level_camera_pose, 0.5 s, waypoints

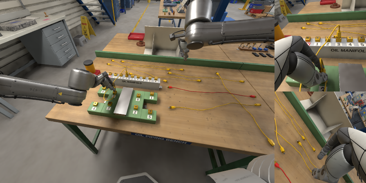R 249 284 534, 31 95 -1, 1 0 100, 13, tips 15 30 134, 17 71 136, 7 47 80, -11 43 71. L -143 446 462, 45 88 11, 25 0 -97, 1, tips 17 -38 134, 17 -63 136, 7 -49 68, -11 -47 60. Base. Head -9 46. Camera 539, 0 72 69, 100 0 0
R562571384531595499501500600013t500500500i500500500m500500500r500500500 L464612366545588511525500403001t500500500i500500500m500500500r500500500 B500500500 E500500

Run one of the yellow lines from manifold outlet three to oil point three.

R562571383t500499500 L464614366545588511525500403000t503476491i504525489
